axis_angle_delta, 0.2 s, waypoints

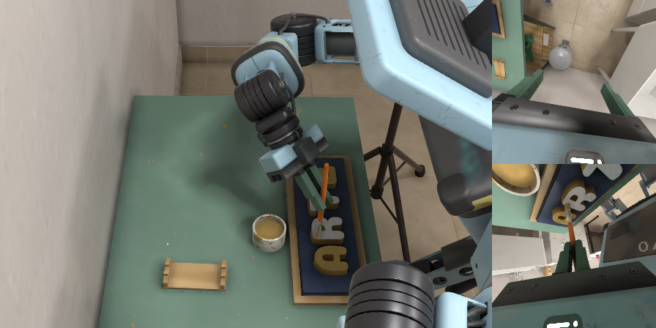R 361 17 131, -51 52 -69, -72 -70 0, 9. L 395 478 330, 0 0 -100, 0 100 0, 110. Base. Camera 525 749 1016, -3 -68 -73, -100 2 2

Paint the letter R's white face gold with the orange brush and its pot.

right position: -0.5 -0.7 -0.1; rotation: -0.80 0.59 0.07 0.8; gripper: 0.0
left position: 0.0 0.0 0.0
base: 0.0 0.0 0.0
